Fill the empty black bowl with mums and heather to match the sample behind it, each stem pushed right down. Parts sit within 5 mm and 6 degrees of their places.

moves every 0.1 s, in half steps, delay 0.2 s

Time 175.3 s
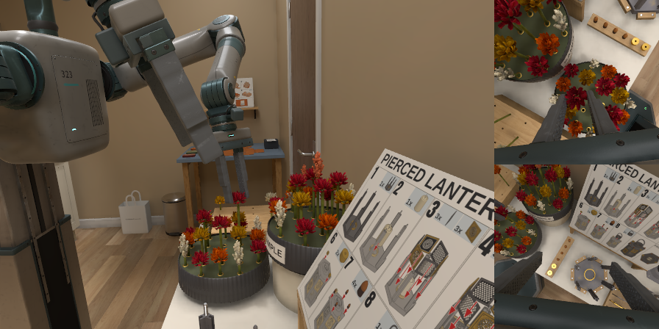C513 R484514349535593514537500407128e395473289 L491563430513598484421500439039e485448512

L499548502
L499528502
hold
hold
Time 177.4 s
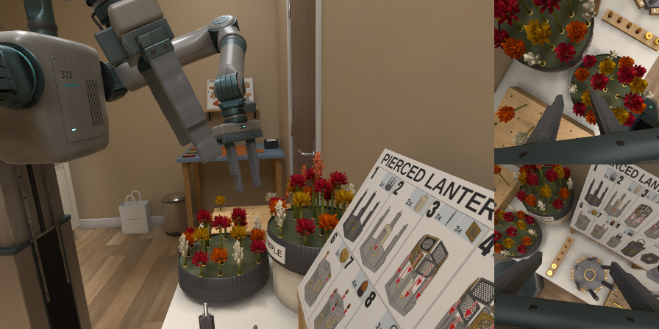C513 R483514349535593514537500407128e395473289 L500558445514598484422500437053e483446527

L571496623500494500500
L571494623500494500500
L571494623
L570494621502494499500e472520575
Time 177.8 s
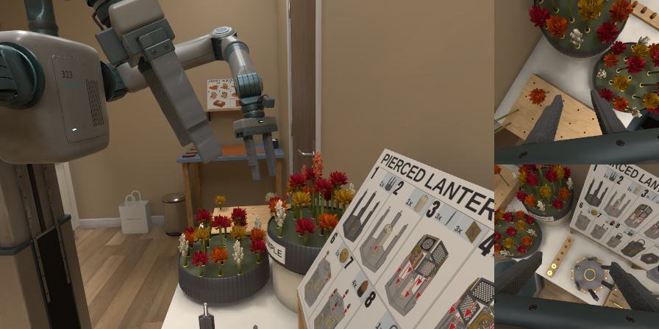C513 R484514349535593514537500407128e395473289 L511557463514598484424500435054e479451548

L570494621e471516567
L570494621501494498500e475520557
L570496621499494498500e474522555
L570496621500494500500
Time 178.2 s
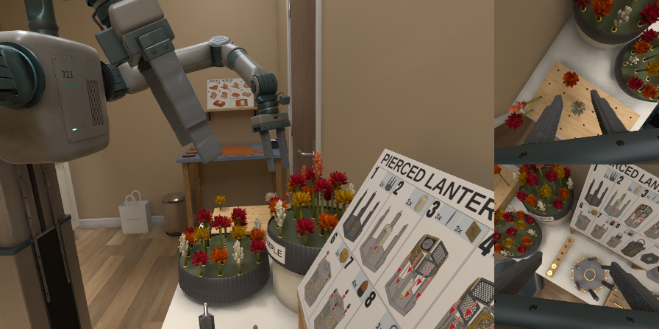C513 R483514349535593514537500407128e395473289 L525556486514598485426500433054e474454562

L570496619500494500500
L567496616
L559498604502496499500e490522522
L547498584501496498500
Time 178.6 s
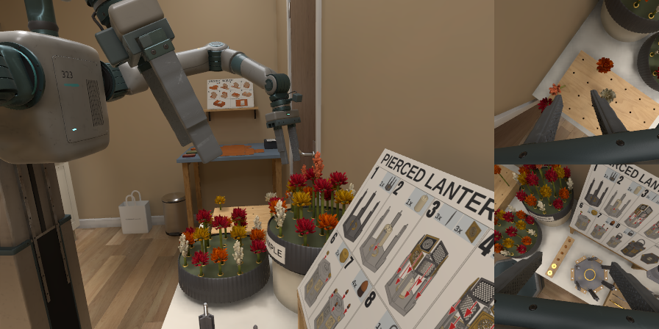C513 R483514349535593514537500407128e395473289 L537556506514598485428499430054e470458571

L531498556
L515498531
hold
hold
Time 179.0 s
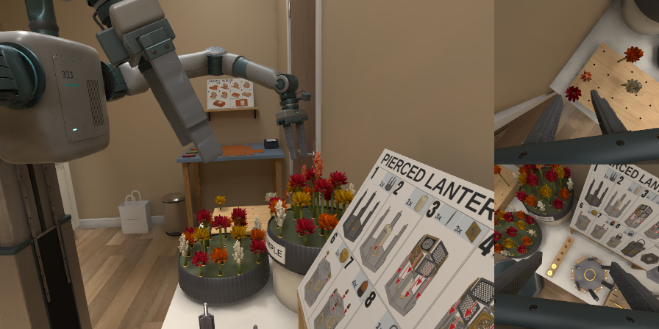C513 R484514350535593514537500407128e395473289 L545556520515598485430500429054e468462575

hold
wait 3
L498498499
hold
hold
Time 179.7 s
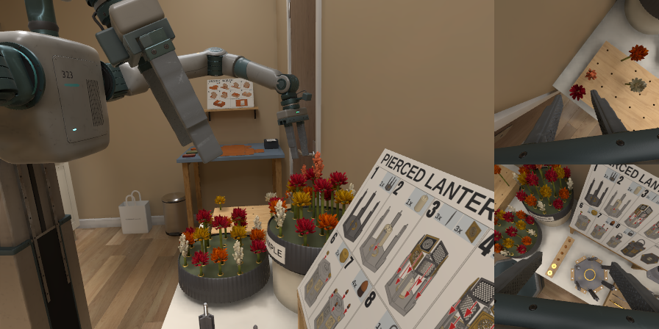C513 R484514349535593514537500407128e395473289 L547556522515598486430500429054e468462576

hold
hold
L496536501
L497572503
L497602503e520552484
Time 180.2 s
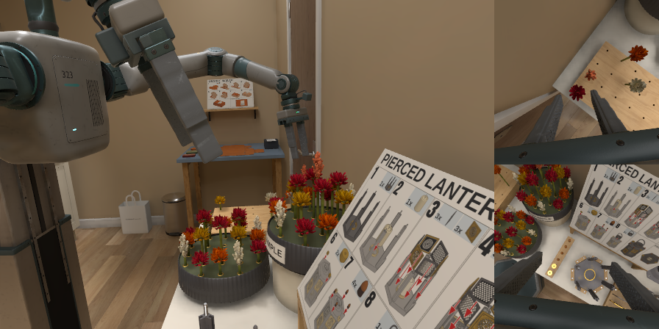C513 R483514349535593514537500407128e395473289 L547556522515598486430500429054e468462575

L497604503
L497584503
L496558501
L498528501
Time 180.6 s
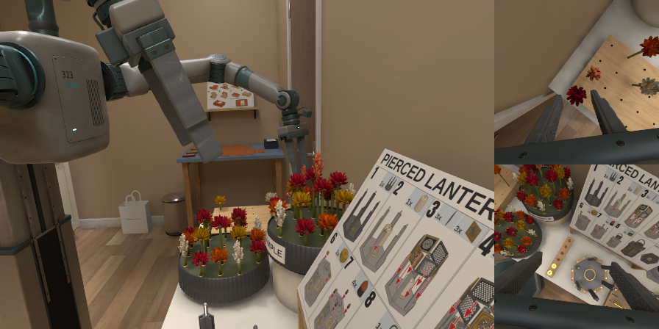C513 R484514349535593514537500407128e395473289 L547572522515598486430500429054e470469574

hold
hold
L498500501500498500480
hold
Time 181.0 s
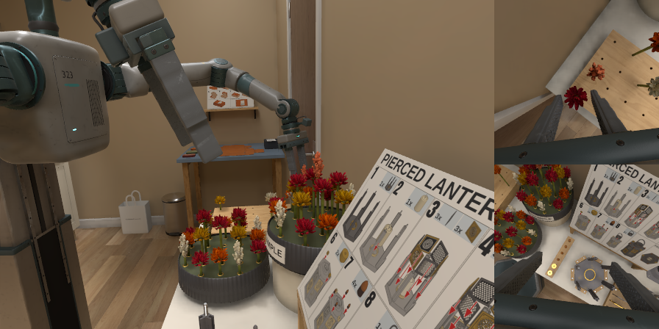C513 R483514349535593514537500407128e395473289 L547577522515598486430500429054e471473573

hold
L497498503
L497494503
L497472503500500500494
L499444502
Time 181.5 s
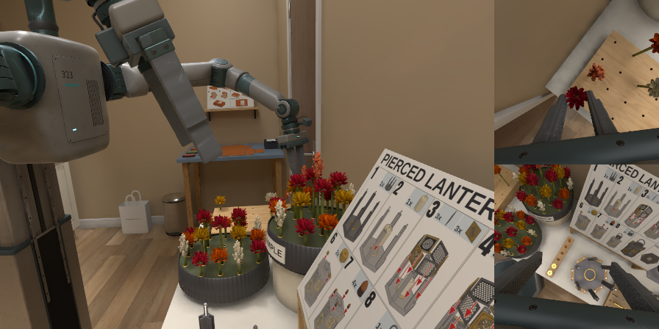C513 R483514349535593514537500407128e395473289 L547577522515598486431500428038e471473573

L498408501e491452505
L493386496e487440506
L477382478e485432504
L458394456e487438499
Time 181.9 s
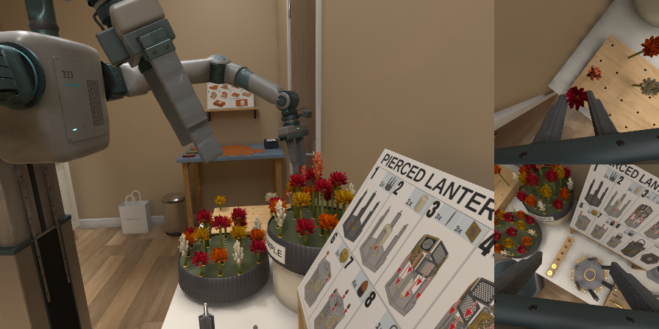C513 R484514349535593514537500407128e395473289 L547568522515598486431500428038e470469574

L439416434e490444495
L429432419e494448487
L422442410e497450482
L419446407e501450475
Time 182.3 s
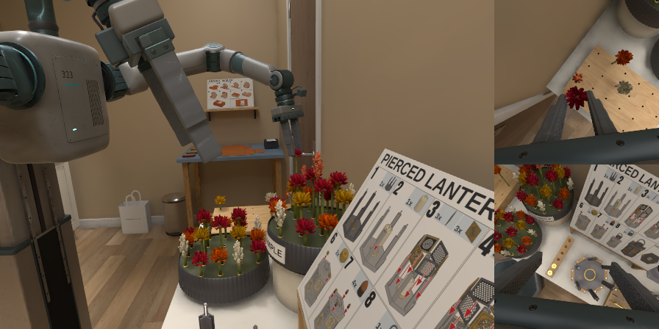C513 R483514349535593514537500407128e395473289 L540551514516598486431501428038e467458575

L416448405e504452470
L416454405e506454465
L414468404e513460457
L413484402e519466449
